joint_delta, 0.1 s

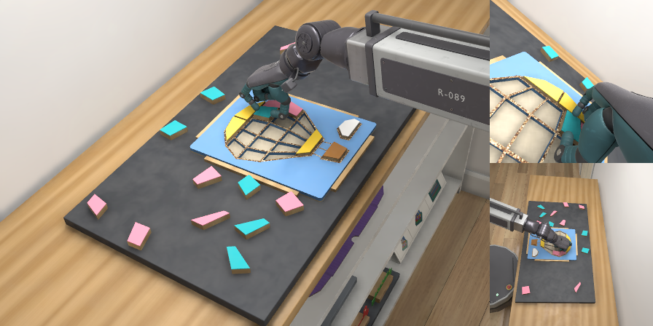R joints 25 80 32 17 -44 -24, 622 -213 39, 3 3 -100, 99 -16 2, 10, tips 18 26 104, 18 69 105, 7 32 70, -8 29 65, -17 31 57. Torso joints 680. Base. Camera 194 697 830, 35 -65 -68, -91 -40 -8

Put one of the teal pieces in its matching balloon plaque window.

R500499500500501500498i500500500m500500501r500500499l501500501 B500500500
